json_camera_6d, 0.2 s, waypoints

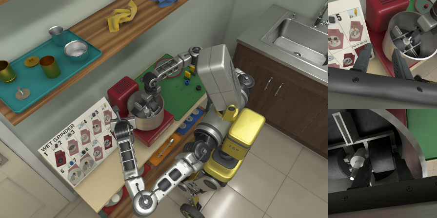R -69 -31 1454, 0 58 82, 64 -63 44, 42. L -194 42 1219, -13 -25 96, 98 -14 10, 40. Base. Camera 1348, 0 -57 -82
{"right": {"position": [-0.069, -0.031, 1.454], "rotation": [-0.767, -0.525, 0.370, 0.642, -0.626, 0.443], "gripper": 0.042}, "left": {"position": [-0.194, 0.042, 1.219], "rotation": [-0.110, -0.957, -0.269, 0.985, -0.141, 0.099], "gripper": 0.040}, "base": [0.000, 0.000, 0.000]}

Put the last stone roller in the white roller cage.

{"right": {"position": [-0.069, -0.030, 1.454], "rotation": [-0.766, -0.525, 0.370, 0.642, -0.626, 0.442], "gripper": 0.052}, "left": {"position": [-0.195, 0.043, 1.219], "rotation": [-0.111, -0.957, -0.269, 0.985, -0.142, 0.099], "gripper": 0.040}, "base": [0.000, 0.000, 0.000]}
